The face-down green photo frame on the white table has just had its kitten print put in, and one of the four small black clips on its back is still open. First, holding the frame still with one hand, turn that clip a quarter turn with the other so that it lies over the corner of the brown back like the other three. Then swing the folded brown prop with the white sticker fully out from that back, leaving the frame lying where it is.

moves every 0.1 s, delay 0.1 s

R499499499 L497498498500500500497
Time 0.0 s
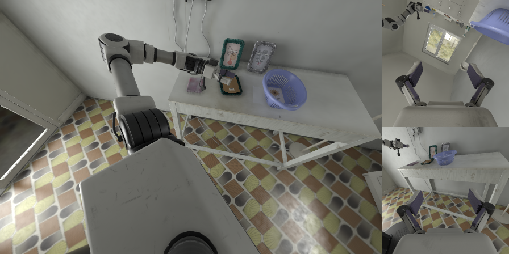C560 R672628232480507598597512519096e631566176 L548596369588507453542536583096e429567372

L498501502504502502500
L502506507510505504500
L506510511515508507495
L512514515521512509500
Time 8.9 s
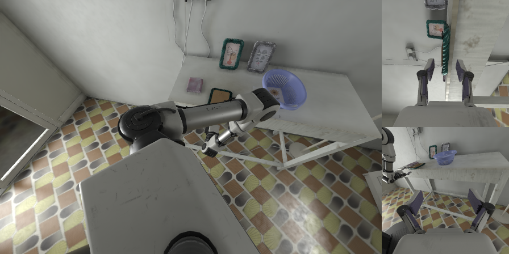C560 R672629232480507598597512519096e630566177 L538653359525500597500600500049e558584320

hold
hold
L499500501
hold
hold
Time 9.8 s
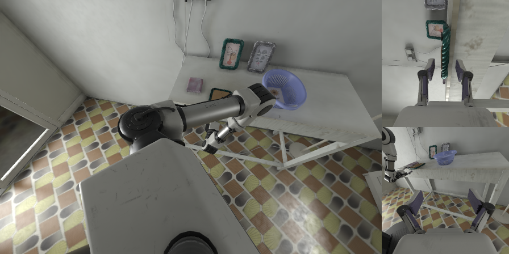C560 R672629232480507598597512519096e630565177 L539653366526500597500600500039e555583328

L502499511
L500499505500501500467
L499499501
hold
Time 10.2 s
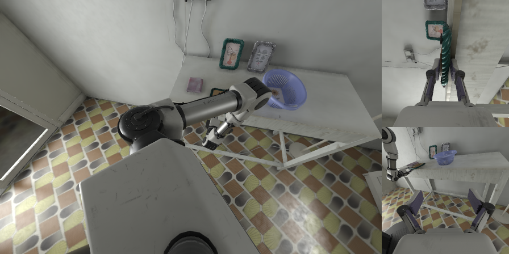C560 R672629232480507598597512519096e630566177 L540653368527500596500600501018e553582331

hold
hold
hold
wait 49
R496493512500498496500 L500490502
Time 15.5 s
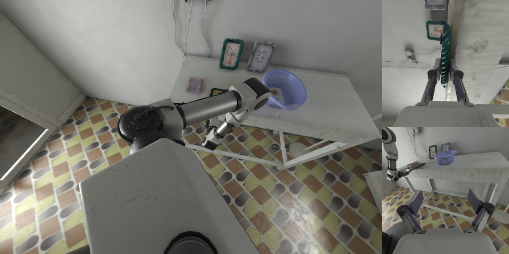C560 R672629232480507598597512519096e630566177 L540653368527499596500600501017e553582331

R494487526500495491500 L502477504
R491479548501491484500 L507458507500501501500
R489475562501489480500 L513447508503502504500
R485472571501487478500 L524442507506505508500
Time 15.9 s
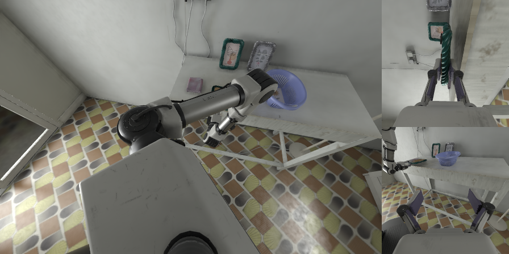C560 R670623247472510595596495528096e630561186 L543641370528501596497600500017e554568331

R482471572501487477493 L534446504508508512500
R478472571502487477500 L542453499511511516500
R475472570502487477484 L545459496513512518500
R471474570503487477500 L545465493514513518500
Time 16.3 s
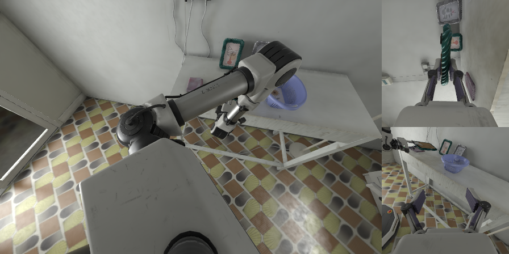C560 R663613273460519590584468544080e626552205 L557623370540497592479597513017e554549325

R468475569503487477487 L544469491515512517500
R464478567503488478500 L542473489516512517500
R460479566504488478485 L542474487517511516500
R457481564504487479500 L541475485518511516500
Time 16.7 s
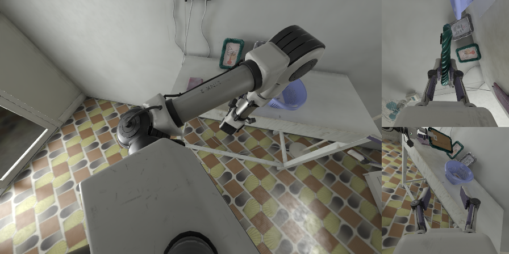C560 R651605299452528583563445555055e618545222 L574612367554490583461585535017e554539318

R454483563504487479482 L540475484519510515500
R451487562504488480500 L539476482520510515500
R449491560505489481473 L537477481520509514500
R447498558505489484500 L536477480521509513500
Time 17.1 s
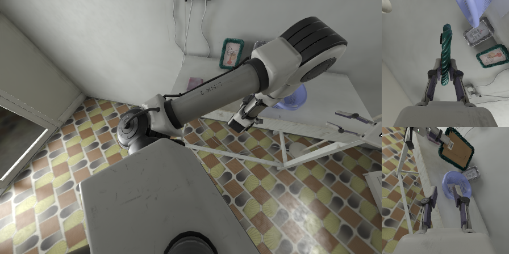C560 R634600322448537577537429560026e606541239 L589603360566483573452565559017e554534310

R448502554504491487500 L534478479520508512500
R456506543503494491500 L529481481518507510500
R469506530502497495500 L521486485514505507500
R484504514 L511492491508503504500
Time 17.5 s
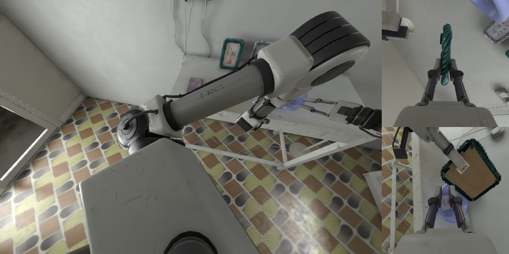C560 R618602339446542573521423560015e596543250 L600597354575478562450543575017e555531305

L505496495504501501500
R498500499
hold
hold
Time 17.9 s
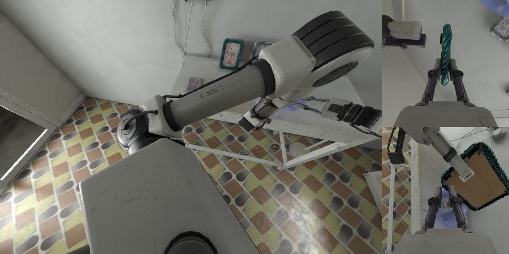C560 R616602341446541573521423560015e595544251 L601596353576477561450540577017e554531304

L498499499
hold
hold
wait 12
R491506507500500499500
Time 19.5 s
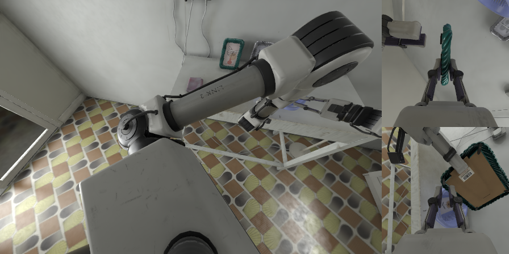C560 R616602341446541573521423560015e595544251 L601596353576477561450540577017e555531304

R485512514
R483513515
R489507510500501499500
R494502504
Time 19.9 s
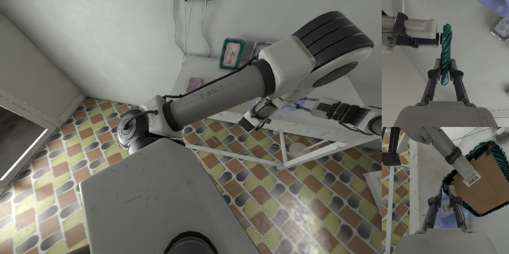C560 R612607346446542573521423560015e593547254 L601596353576477561450540577017e555531304

R497500501500501500493
R498499499500500500500
hold
R499499498501500500497
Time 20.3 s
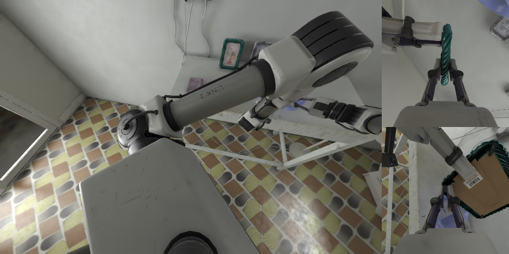C560 R611607347447542573521423560007e592547255 L601596353576477561450540577017e555531304

hold
R498499498500500500500
R498499498498501502500
R498499499490507513500
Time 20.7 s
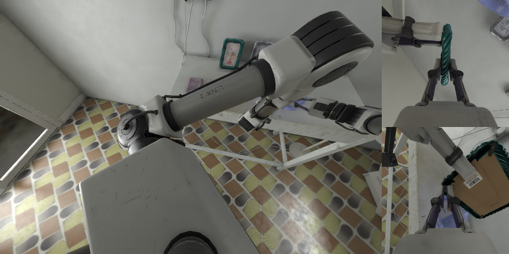C560 R611607347447542573522423560006e592547255 L601596353576477561450540577017e555531304

R498499499481515526500
R499499499472522538500
R499499498467526544500
R498499499465528548500
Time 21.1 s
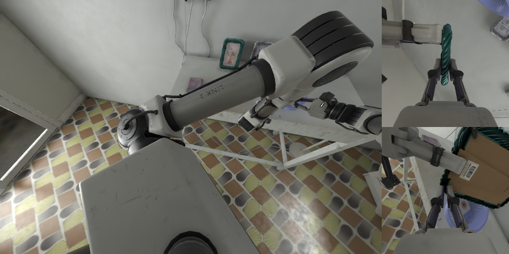C560 R611607347446542573563462568006e592547255 L601596353576477561450540577017e555531304

R498499499465528548500
R498499499467526545500
R499499499471523540500
R499499499479517529500
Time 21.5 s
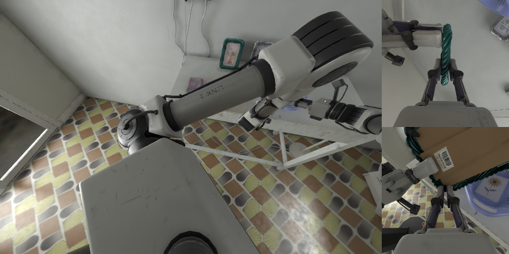C560 R611607347446542573584532543006e592547255 L601596353576477561450540577017e555531304

R499499498488511517500
R500498497494505508500
R502496494498502503518
R507492488
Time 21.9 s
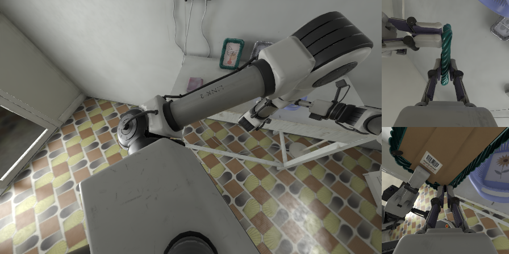C560 R611607346446542573581550530006e592547255 L601596353576477561451540577017e555531304

R512489482
R509491484
hold
hold
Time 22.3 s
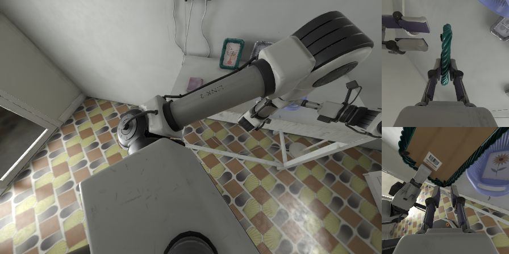C560 R615604342447542574581550530024e594543252 L601596353576477561450540577017e554531305

hold
hold
hold
hold
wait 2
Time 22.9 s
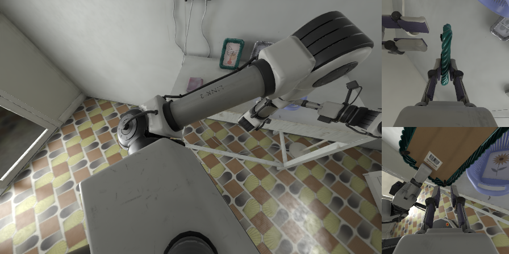C560 R615604342447542573581550530024e594543252 L601596353576477561450540577017e555531304

R498498498
R498498497
hold
hold
hold
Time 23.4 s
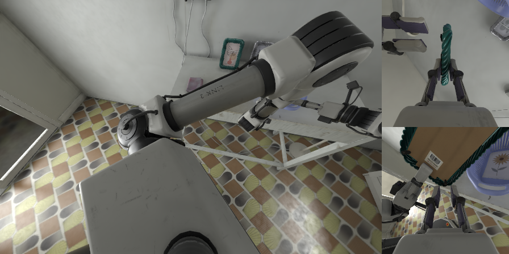C560 R615604341447542573581550530024e594543252 L601596353576477561450540577017e555531304

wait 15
R503495492500500500514 L491500501497499498500
R509491485500500500536 L483503505493498496500
R516485476 L473509511488496492500
R519483471500500500531 L469515516484494489500
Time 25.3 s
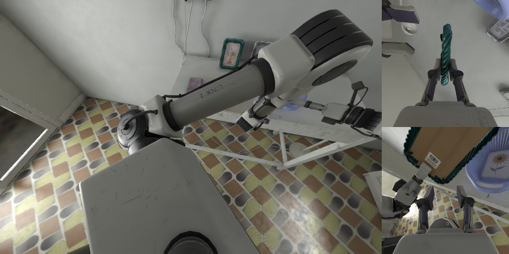C560 R618601337447542574581550530060e595540249 L596597355573479564450548572017e554531306

R520482468 L466520518481493487500
R521482469500499500525 L464521519480492486500
R518484472 L463521518481491485500
R514487478 L462522517482490485500
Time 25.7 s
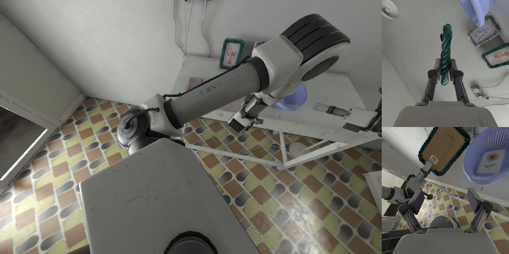C560 R626595326447542574581550530096e600534242 L583605362564485575455572553017e554535314

R507492486 L460523515482490484500
L459524514483490484500
L458524512484490483500
L457526511485489483500
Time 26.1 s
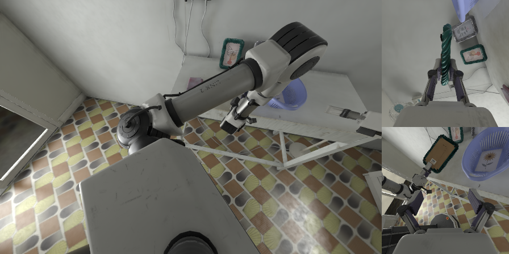C560 R628593323446542573581550531096e601533240 L569614368551492585466589529017e554542321

L456528509486488482500
L455531507487488482500
L454536504488488481500
L456542501490488482500
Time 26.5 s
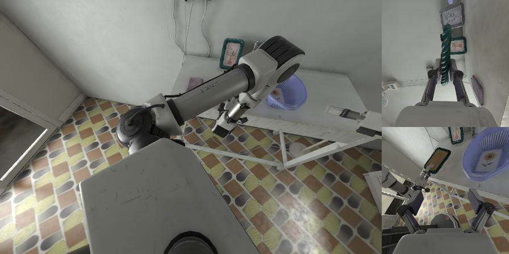C560 R628593323446542573581550531096e601533240 L552626371537497593485598509017e553552328

L462550496494490485500
L471554492497493489500
L482548490500496494500
L490537491
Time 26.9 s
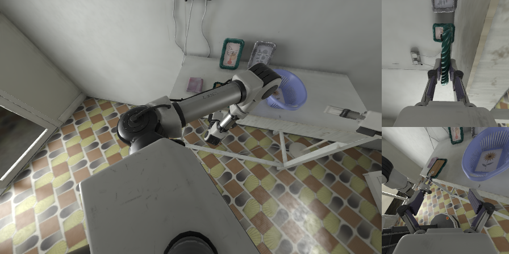C560 R628593323446542573581550531096e601533240 L541645369527497596500600503017e554574330

L496525494499500500500
L498516497497500500500
L499509499497500500500
L499506499
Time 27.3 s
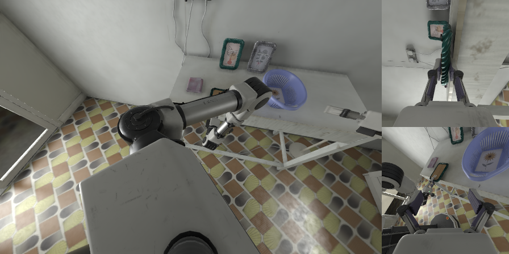C560 R628593323446542573581550531096e601533240 L540652368527498596501600502017e554582330

hold
hold
hold
hold
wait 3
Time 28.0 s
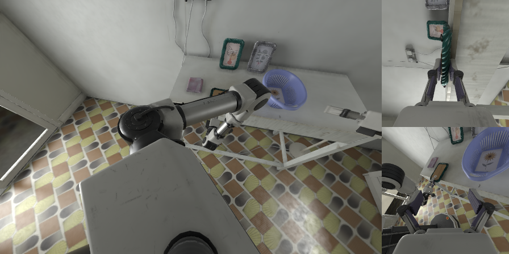C560 R628593323446542573581550531096e601533240 L540653368527498596500600502017e554583330

L499500499498500500523
hold
hold
hold
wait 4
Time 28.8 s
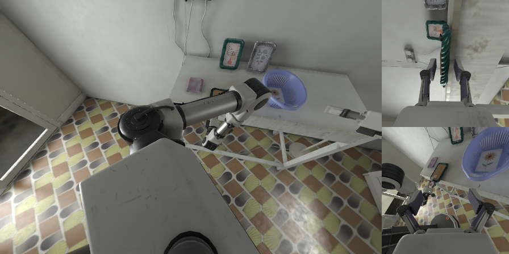C560 R628593323446542573581550531096e601533240 L540653368527499596500600501040e554582330

L499499498499500500508
L498499494
L496499488500500500500
L495499481
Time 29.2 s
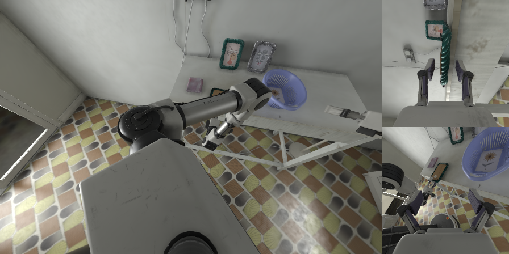C560 R628593323446542573581550531096e601533240 L540653367527500596500600500048e555582328

L494499477499499499504
L493495476493494494500
L493490479485488487500
L495486486476482479500
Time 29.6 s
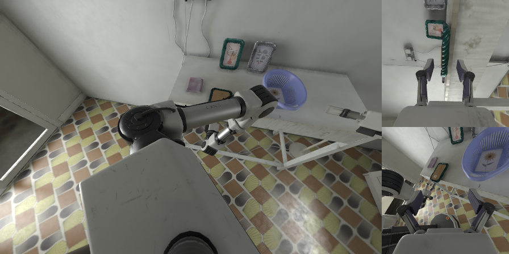C560 R628593323446542573581550531096e601533240 L538652359523504597504600495052e560579316

L496485493471478474504
L498485499468475472500
L499486503467474472500
L500488506467475472500
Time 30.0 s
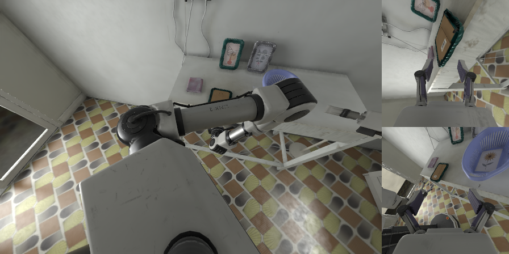C560 R628593323446542573581550531096e601533240 L536648357504535594540585467056e561552304

L501489509466475472503
L503491512466476472500
L504492513466476472500
L505494514466476471500
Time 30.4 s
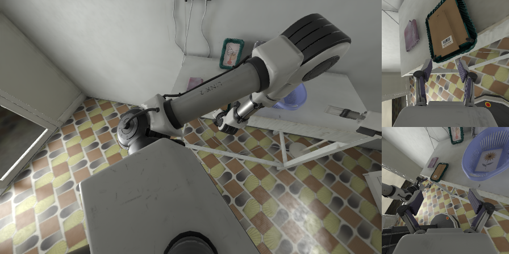C560 R628593323446542573581550531096e601533240 L537644361496570571577548457059e546525322

L505494514468477472504
L506495514475482477500
L505495513483488485500
L504497508491494492500
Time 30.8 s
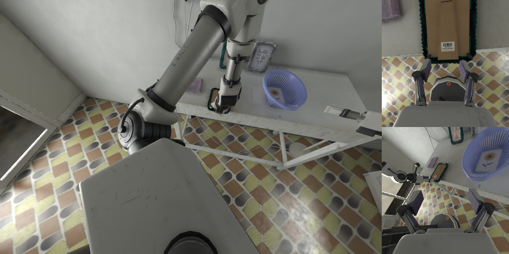C560 R628593323446542573581550531096e602533240 L540643365507591541595506471063e519515348

R501499497
hold
hold
hold
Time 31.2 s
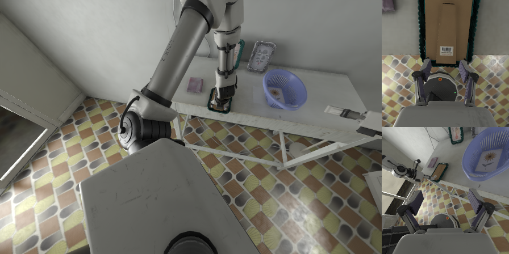C560 R628593323446542573581550531096e601533240 L540642367510593536597500474063e514515351

L499499499
hold
L500498497
L500498496
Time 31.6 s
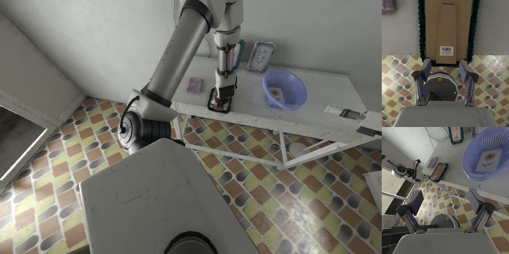C560 R628593323446542573581550531096e602533240 L541642367510593536597500474063e515515350

hold
hold
hold
L499507501
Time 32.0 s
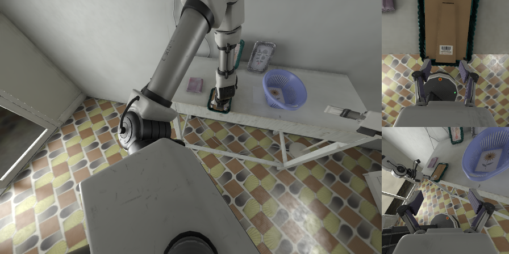C560 R628593323446542573581550531096e601533240 L540642367510593536597500474063e515515350

L498515503
L498518503
L499514501
hold
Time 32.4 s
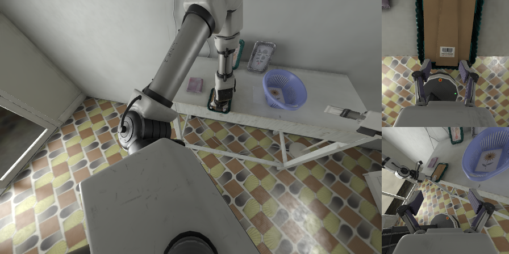C560 R628593323446542573581550531096e601533240 L540647368510593536597500474063e517520352

hold
L499499497
hold
L499499498500500500489
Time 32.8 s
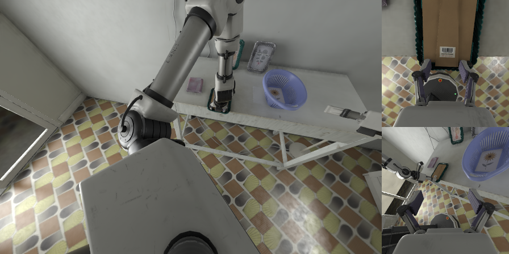C560 R628593323446542573581550531096e602533240 L540648368510593536597500474063e518521353

hold
hold
hold
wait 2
L503499502
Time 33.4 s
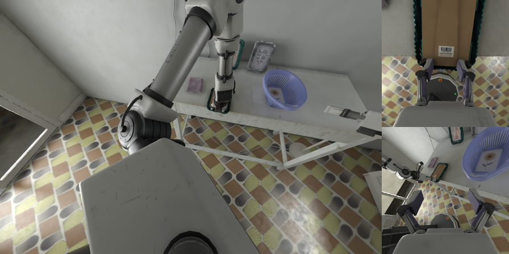C560 R628593323446542573581550531096e601533240 L540648368510593536597500474053e518521353

L508499509500498500500
L515499518500496500500
L522499527500493500500
L527499533500492500500
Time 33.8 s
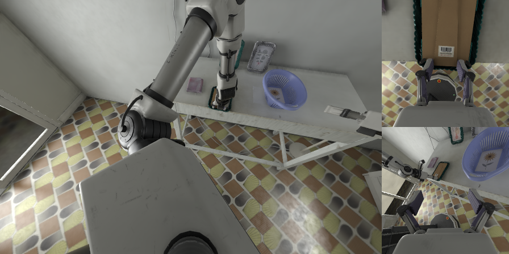C560 R628593323446542573581550531096e602533240 L545648374508593536598500478053e519522353

L529499536501492500500
L529499536501492500500
L529499536501491500500
L529499536501491499500
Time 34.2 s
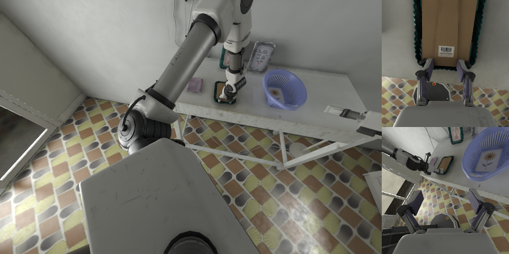C560 R628593323446542573581550531096e601533240 L556648388503593537599501490053e523526352

L529499535501492499500
L525499531501493499500
L519498523500495499500
L511498513500497500500
